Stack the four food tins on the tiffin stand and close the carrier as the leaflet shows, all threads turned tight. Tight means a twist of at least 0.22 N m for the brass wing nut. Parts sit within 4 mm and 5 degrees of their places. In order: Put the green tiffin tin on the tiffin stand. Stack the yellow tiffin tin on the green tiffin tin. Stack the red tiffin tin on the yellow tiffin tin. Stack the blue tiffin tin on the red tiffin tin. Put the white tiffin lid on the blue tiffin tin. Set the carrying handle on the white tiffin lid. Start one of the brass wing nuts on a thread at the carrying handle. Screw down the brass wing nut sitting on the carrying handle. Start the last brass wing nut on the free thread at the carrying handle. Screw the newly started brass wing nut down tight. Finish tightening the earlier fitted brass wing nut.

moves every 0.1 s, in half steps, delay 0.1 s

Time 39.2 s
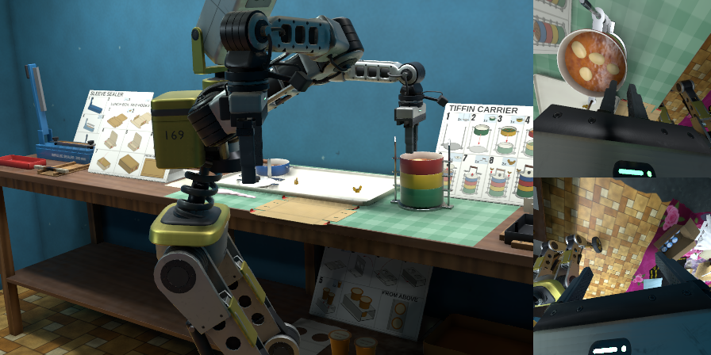C514 R492565510500600500492500400110e532520569 L596601718501600500448501415020e534545756

L423454586
L417482593500502502500
L414506596
L414522596
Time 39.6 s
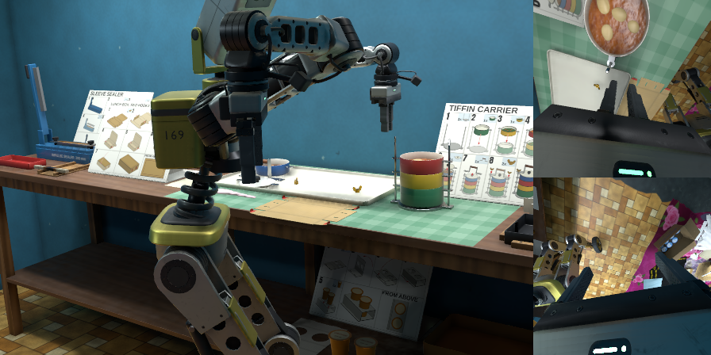C514 R492565510500600500492500400110e532520569 L581590735501600500447500415020e517545769

L415530594500502500500
L415532594
L415532594500502502500
L417532593501502502500
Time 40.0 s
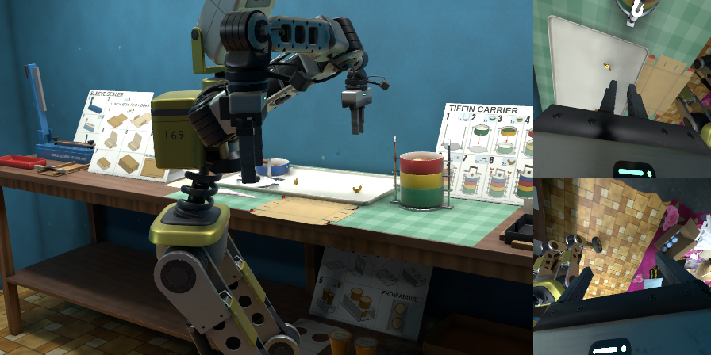C514 R492565510500600500492500400110e532520569 L563596756501600500446501416020e495553779

L417532593502502500500e407544499
L417532593500502500500e411542494
L417534593e419536488
L415534594501502502500
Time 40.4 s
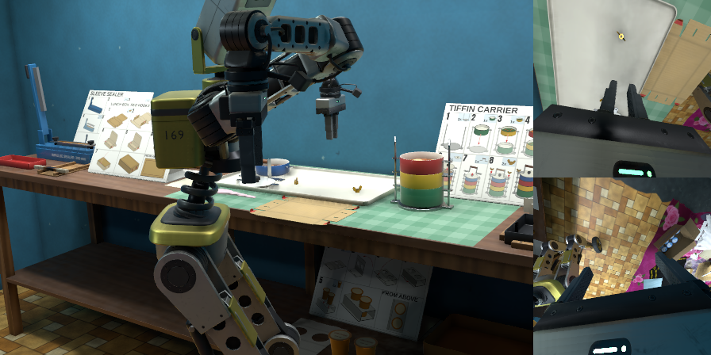C514 R492565510500600500492500400110e532520569 L545603776501600500445500417020e474562779

L417532593
L417532593500502500500
L417532593500502500500e449518481
L416532595502502500500e461514484
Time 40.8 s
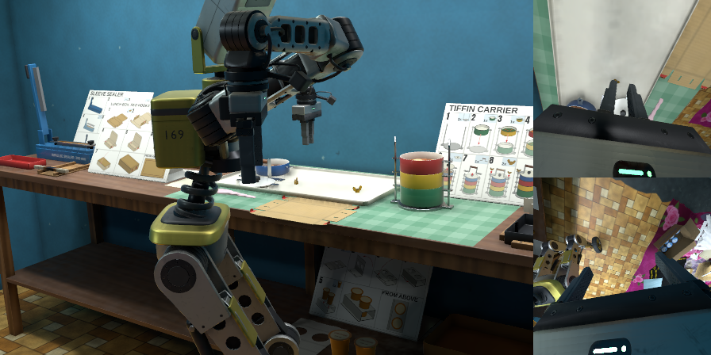C514 R492565510500600500492500400110e532520569 L527610797500600500444500417020e459567776

L416532595502502500500e468508486
L416532595e480502491
L419532593500502500500e493500496
L419532591500504500500e505498503
